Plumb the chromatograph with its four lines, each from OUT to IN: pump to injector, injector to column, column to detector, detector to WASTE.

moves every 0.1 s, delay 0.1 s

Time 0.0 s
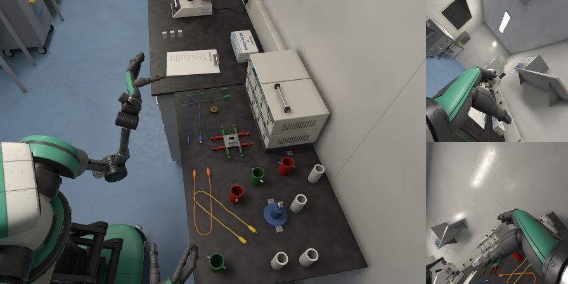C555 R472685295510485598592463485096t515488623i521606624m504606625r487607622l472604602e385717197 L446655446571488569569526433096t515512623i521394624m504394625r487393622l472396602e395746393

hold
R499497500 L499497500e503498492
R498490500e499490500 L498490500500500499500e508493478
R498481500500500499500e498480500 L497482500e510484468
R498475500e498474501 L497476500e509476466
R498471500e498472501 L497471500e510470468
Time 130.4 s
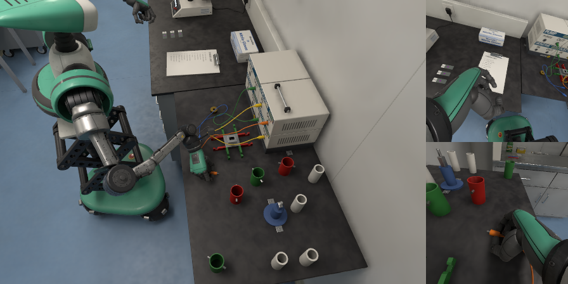C555 R501749386552585494489500401003t518532606i518558608m506543574r490540566l479539559e422698353 L421682556516573434420471448013t517473606i518433608m506457574r490459566l479461559e309658574

Rt502522488i504480487m500500497r500500497l500500497
R500501500t504528481i506475481m500500497
Rm500500497r500500497
Rt504528481i506475480m500500497r500500497l501500498
Rm500500497l501501498
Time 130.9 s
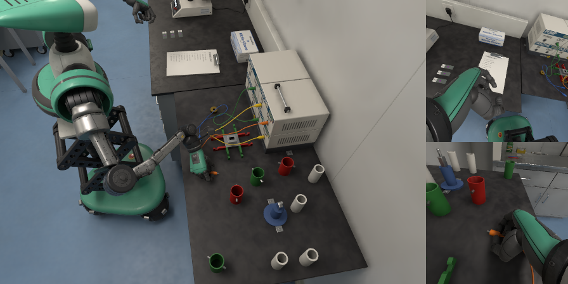C555 R501749386552585494489500401000t518535606i518557608m507543570r490540562l479540556e422698353 L421682556516573434420471448013t517473606i518433608m506457574r490459566l479461559e309658574

Rt503527480m500500497r500500497l501501498
R500501499m500500497r500500497l500500498
R500499499
R500494499m500500497r500501498l500500498
R500485500t503525481i506475480
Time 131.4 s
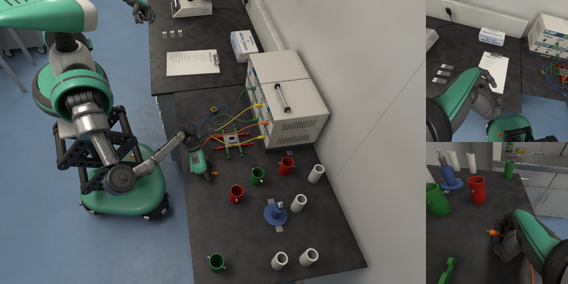C555 R501749386552585494489500401000t518536606i518558608m507543566r491540558l479540553e422697353 L421682556516573434420471448013t517473606i518433608m506457574r490459566l479461559e309658574

R500475501501500500500t502521485i505478484m500500497r499501498l500501498
R501465504503500500500t502517489i504481487m500500497r499501497l500501498
R502456507504499500500t501513492i503485491m500501498
R504451510505498500500t501513493i503486492r500501499l500501499e507484496
R504450513507498500500t502514491i503485490m500502500r500502500e509486499
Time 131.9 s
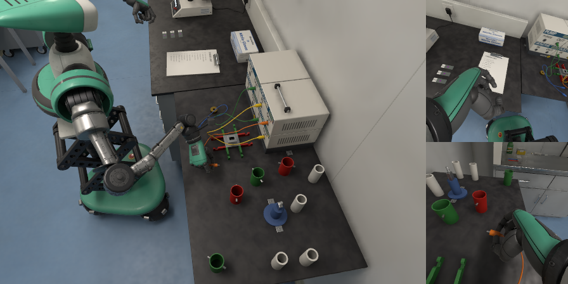C555 R502733388552585499490504401001t518535606i519557608m507544562r490542555l478541550e424693351 L421682556516573434420471448013t517473606i518433608m506457574r490459566l479461559e309658574

R505451516508498500500t502517489i504483488
R505454519508497500500t502514492i503486491e514494506
R507462526509497500500t502516491i504484490e520486507
R508470533509497500500t501513493i503487492e524481509
R510480540509497500500t501514492i503485491e527485516
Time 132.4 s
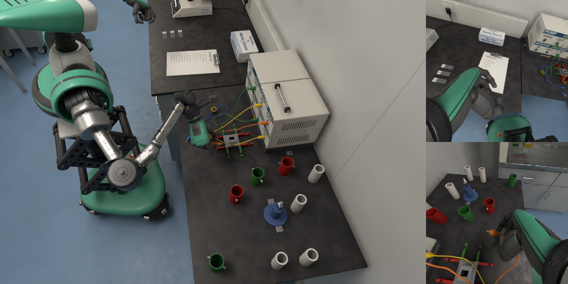C555 R505708401552584515495520402001t518535606i518557608m507545562r490543555l478542550e433685354 L421682556516573434420471448013t517473606i518433608m506457574r490459566l479461559e309658574

R511488546509497500500t502517490i504483489l500500501e528493522
R512494550510497500500t503520488i505481487e528499527
R512495551510497500500t503523485i505479484e527503530
R512495552510497501500t504525483i506477482e525507533
R512495552510497501500t504527480i507475479e522510536
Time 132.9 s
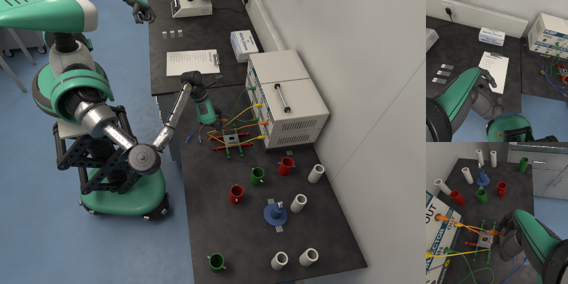C555 R510705424551581529499534406001t518535606i518557608m507546562r490543556l478542551e445684364 L421682556516573434420471448013t517473606i518433608m506457574r490459566l479461559e309658574

R512497551509497500500e518510537
R512500551509497500500e515509537
R512502551510497500500t503526481e513508536
R512503551510497501500
R512504551509497501500
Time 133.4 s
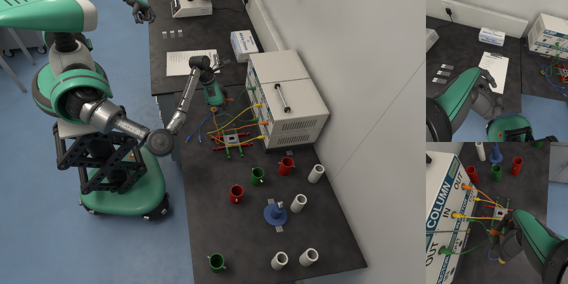C555 R517704452548575545503550413001t518536606i518557608m507546562r490543556l478542551e455688384 L421682556516573434420471448013t517473606i518433608m506457574r490459566l479461559e309658574

R512505551509497500500
R511506550510497500500
R510509548510497501500
R510515543510497501500e501504525
R509524537510497501500e498507518
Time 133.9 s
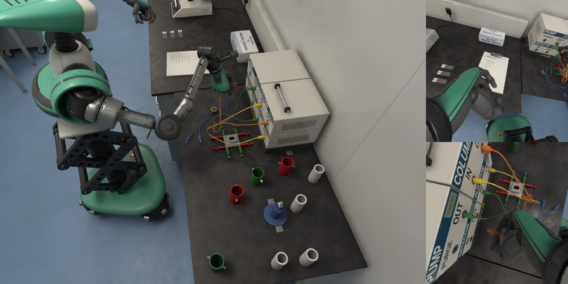C555 R523707478544568559507563423001t518536606i518557608m507546562r490543556l478542551e459691403 L421682556516573434420471448013t517473606i518433608m506457574r490459566l479461559e309658574

R508535529510498501500e494514511
R506542523510498501500e491518507
R504543518509497501500t504527480i507473479e491519503
R503538514508497501500e492516502
R502530509506498501500
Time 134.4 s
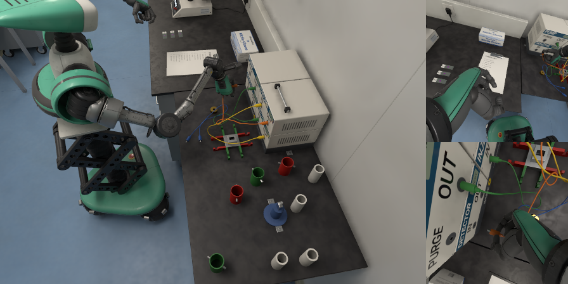C555 R527725493539558572509575435001t518536606i518557608m507546562r490543556l478542551e456697410 L421682556516573434420471448013t517473606i518433608m506457574r490459566l479461559e309658574

R502519505504499501500
R501509502t503526481i506474480
R500503500501500500500t503523485i506477484m500500499r500500499l500500499
Rt502519488i504480487m500501498r500501498l500501498
Rt501515492i503484491
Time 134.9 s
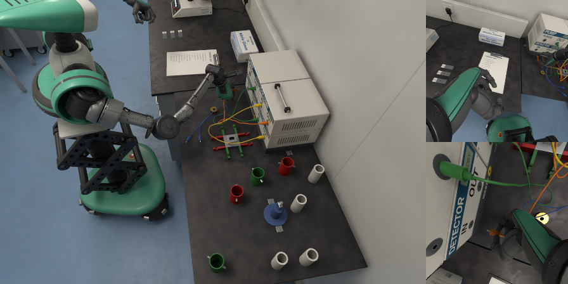C555 R528732495537554575509579439001t518536606i518557608m507546561r490543555l478542550e454701411 L421682556516573434420471448013t517473606i518433608m506457574r490459566l479461559e309658574

Rt501514492i503485491m500500501r499500500l501500500
Rr500500501
hold
hold
R507501502500501501500
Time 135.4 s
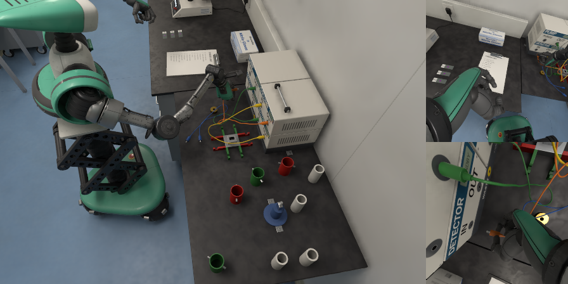C555 R528732495538554575509579439001t517535606i519557608m507546562r490544555l478542550e454701411 L421682556516573434420471448013t517473606i518433608m506457574r490459566l479461559e309658574

R515502504499503502500
R522503506499504502500
R524503507499504502500
R520502505t503518490i503482489m500499501r500499501l500500501
R514499502t504521487i504480486
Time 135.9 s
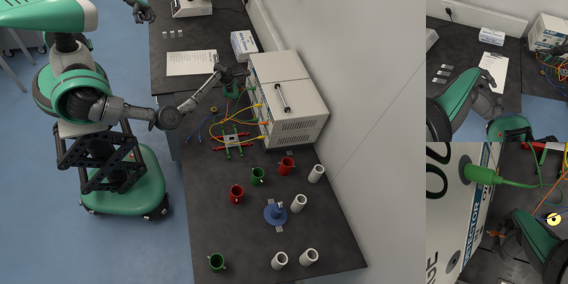C555 R538734498539557573503578438001t517535606i519557608m507546562r490543555l478542550e456695422 L421682557516573434420471448013t517473606i518433608m506457574r490459566l479461559e309658574

R508499500t503520487i504480487r499500500
R505499500t503516491i503484491m500500499
Rt503518490i504483489
Rt504521488i505480487
Rt504523485i505478484
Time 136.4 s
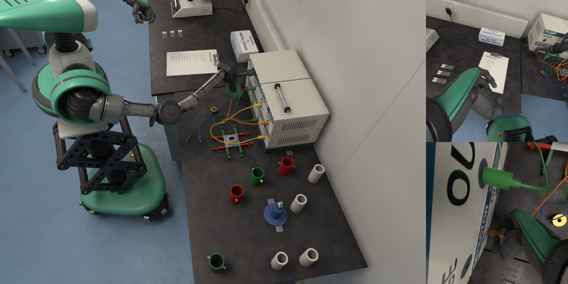C555 R540734498539557572503578437001t517535606i518557608m507545562r489543556l478542551e457694424 L421682556516573434420471448013t517473606i518433608m506457574r490459566l479461559e309658574

R502500500t505526482i506476481m500500501
Rt505528480i506474479
R502499500t506529479i507473478
hold
R504500500
R507500500
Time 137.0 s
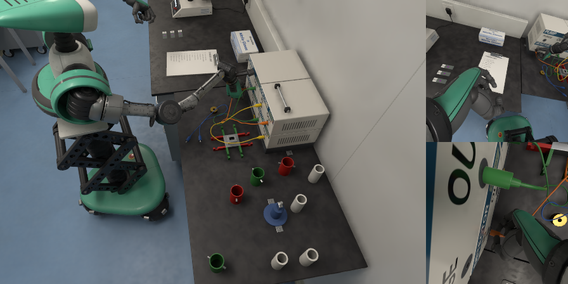C555 R540734498539557572503578437001t517535606i518557608m507545563r489543556l478542551e457693424 L421682556516573434420471448013t517473606i518433608m506457574r490459566l479461559e309658574

R508500501
R509500500
R510500500
R512500501
R510500502
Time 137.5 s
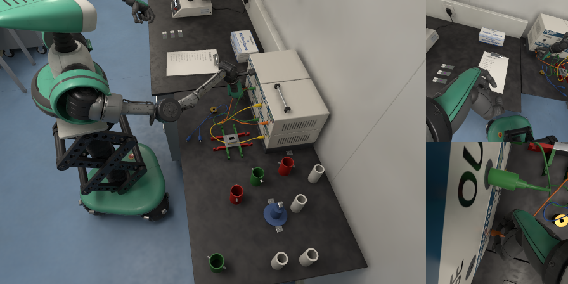C555 R542734498540556572503578438000t515536606i518557608m507545563r489543556l478542551e457692426 L420682556517573434420471448013t517473606i518433608m506457574r490459566l479461559e309658574

R511500501
R513500501
R502502500500500500500
hold
hold
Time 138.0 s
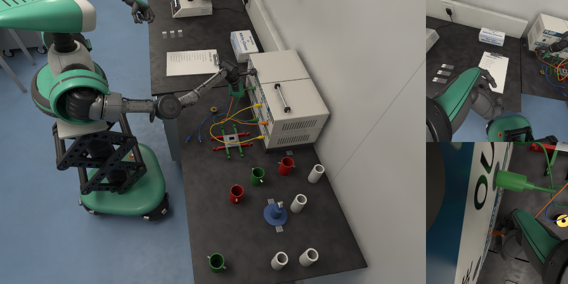C555 R542734498540556572503578438000t514537605i518558608m507545563r489543556l478542551e457692426 L421682556517573434420471448013t517473606i518433608m506457574r490459566l479461559e309658574

hold
hold
hold
R501501499
R500501499
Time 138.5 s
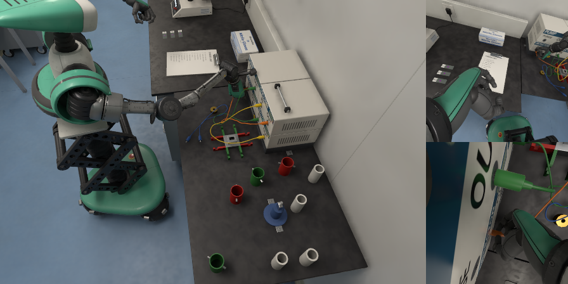C555 R542734498539557572503578437000t514537605i518558608m507545563r489543556l478542551e457692426 L421682556516573434420471448013t517473606i518433608m506457574r490459566l479461559e309658574

R499501499
hold
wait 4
Rt506525482i506474480m500500501r500499501l501499501
Rt505513493i503486491m500499505r501498503l500500502
Rt503499499i500501498m500499509r500499505l501497505
